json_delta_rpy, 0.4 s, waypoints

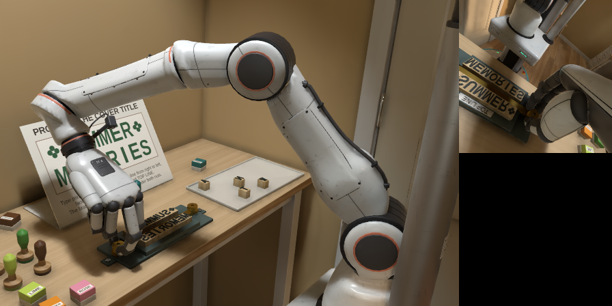R 489 236 36, 0 0 -100, -100 -7 0, 15, tips 24 49 176, 34 83 178, 8 87 178, -15 61 79, -31 59 72. Base. Camera -209 731 571, 60 -71 -37, -75 -66 5

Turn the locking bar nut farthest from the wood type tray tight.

{"arm": {"position": {"x": -0.1, "y": 2.1, "z": 4.3}, "rotation": {"roll": 0.3, "pitch": -0.4, "yaw": 34.7}, "grip": 0.13, "thumb": {"thumb_x": -0.3, "thumb_y": -2.2, "thumb_z": 0.7}, "index": {"index_x": -0.1, "index_y": 1.1, "index_z": 0.1}, "middle": {"middle_x": 0.0, "middle_y": 2.4, "middle_z": 0.0}, "ring": {"ring_x": -0.4, "ring_y": 0.5, "ring_z": -0.4}, "little": {"little_x": 0.9, "little_y": -0.4, "little_z": -0.2}}, "base": {"forward": 0.1, "left": 0.1, "turn_left": 0.0}}
